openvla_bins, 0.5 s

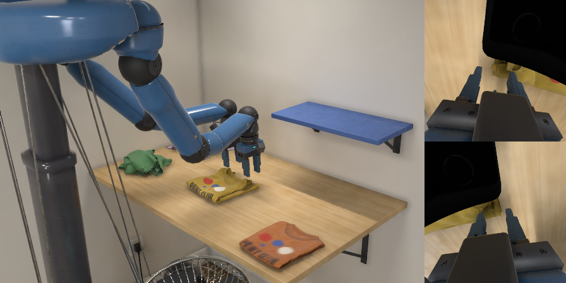R 152 113 1851, 10 92 38, 82 -29 49, 40. L 82 80 1947, 11 92 38, -82 30 -49, 50. Base. Camera 815, -4 -94 -34

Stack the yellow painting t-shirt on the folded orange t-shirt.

106 136 118 115 121 144 190 106 137 117 115 118 145 189 128 128 128
